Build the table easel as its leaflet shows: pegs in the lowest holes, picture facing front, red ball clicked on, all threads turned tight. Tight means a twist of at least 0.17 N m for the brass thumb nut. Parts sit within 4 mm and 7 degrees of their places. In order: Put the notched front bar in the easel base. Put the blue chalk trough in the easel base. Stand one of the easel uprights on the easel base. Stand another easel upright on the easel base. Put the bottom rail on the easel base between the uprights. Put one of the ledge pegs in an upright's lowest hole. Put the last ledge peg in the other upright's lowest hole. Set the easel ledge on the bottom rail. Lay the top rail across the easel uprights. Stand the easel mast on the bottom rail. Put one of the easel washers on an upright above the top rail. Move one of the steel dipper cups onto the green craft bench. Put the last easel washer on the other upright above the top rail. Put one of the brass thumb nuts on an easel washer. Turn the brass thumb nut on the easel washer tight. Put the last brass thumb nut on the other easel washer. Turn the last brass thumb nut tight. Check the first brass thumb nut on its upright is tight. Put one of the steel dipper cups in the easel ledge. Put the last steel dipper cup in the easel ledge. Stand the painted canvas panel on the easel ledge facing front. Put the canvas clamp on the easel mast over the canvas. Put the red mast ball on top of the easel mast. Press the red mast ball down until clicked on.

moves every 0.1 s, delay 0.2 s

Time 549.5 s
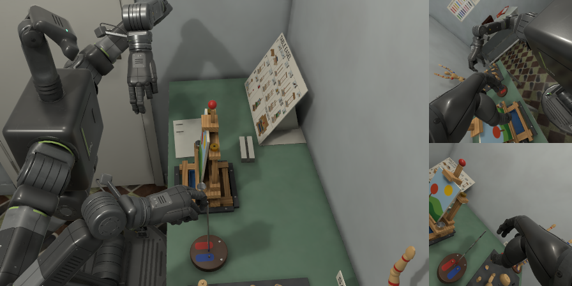C545 R485677373538591520580458542046t515516624i524577625m506577625r490540566l479539559e394680310 L449656452501600500494500600059t515491625i524416626m506416626r490460566l479461559e450633550

hold
hold
hold
hold
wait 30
done
